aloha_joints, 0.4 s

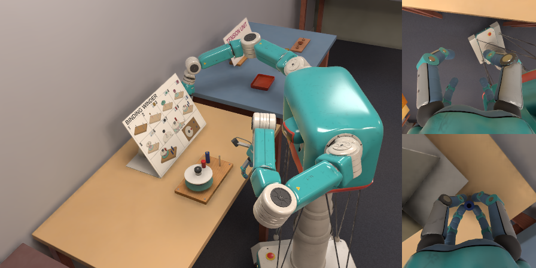R joints 57 79 -66 76 -80 54 -51, 548 -511 49, 36 15 -92, -48 -81 -32, 19, tips 0 -15 124, 16 0 124, 0 18 124, -16 0 124. L joints 83 58 -51 139 -76 98 27, 292 170 209, 8 -3 -100, 30 -95 6, 69, tips 0 41 123, 41 0 123, 0 -41 123, -41 0 123. Torso joints 444. Base. Camera 481 1189 1216, -1 -78 -62, -100 7 -7
[1.453, 1.017, -0.895, 2.420, -1.321, 1.712, 0.468, 0.55, 0.000, 0.041, 0.123, 0.041, 0.000, 0.123, 0.000, -0.041, 0.123, -0.041, 0.000, 0.123, 0.988, 1.384, -1.155, 1.329, -1.388, 0.942, -0.895, 0.15, 0.000, -0.015, 0.124, 0.016, 0.000, 0.124, 0.000, 0.018, 0.124, -0.016, 0.000, 0.124, 0.444, 0.000, 0.000, 0.000]

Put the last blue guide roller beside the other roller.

[1.453, 1.017, -0.895, 2.420, -1.321, 1.712, 0.467, 0.56, 0.000, 0.042, 0.123, 0.041, 0.000, 0.123, 0.000, -0.042, 0.123, -0.041, 0.000, 0.123, 0.985, 1.380, -1.157, 1.326, -1.389, 0.937, -0.896, 0.01, 0.000, -0.008, 0.121, 0.007, 0.000, 0.120, 0.000, 0.008, 0.120, -0.006, 0.000, 0.120, 0.444, 0.000, 0.000, 0.000]
